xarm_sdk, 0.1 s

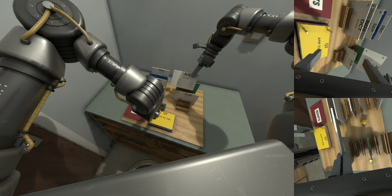R 543 -372 239, -12 42 -90, 81 -48 -34, 3. L 415 -140 183, 52 -46 -72, 63 -36 69, 110. Base. Camera 125 -14 611, 62 -11 -78, -18 -98 0
right.set_servo_cartesian([543.3, -371.7, 239.4, -159.3, -16.6, 53.4])
right.set_gripper_position(23)
left.set_servo_cartesian([414.7, -140.0, 183.2, 136.1, 5.8, 54.6])
left.set_gripper_position(850)
base.move(0.0, 0.0, 0.0)

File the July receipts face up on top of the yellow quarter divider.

right.set_servo_cartesian([512.2, -333.3, 226.5, -151.9, -16.3, 51.3])
right.set_gripper_position(1)
left.set_servo_cartesian([414.7, -140.2, 185.8, 134.5, 5.6, 54.4])
